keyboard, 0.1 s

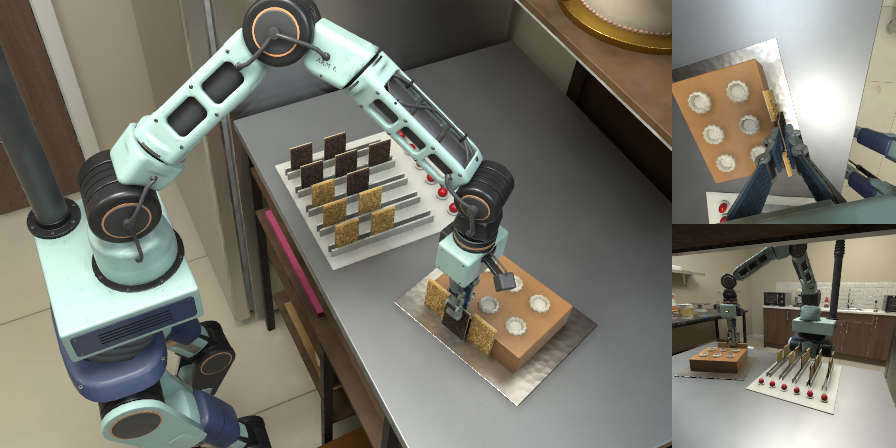R 211 1046 701, 1 100 0, -73 1 -69, 7. Base. Camera 1140, 0 77 64, 100 -1 0

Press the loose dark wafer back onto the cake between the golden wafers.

> d3 f1 w3
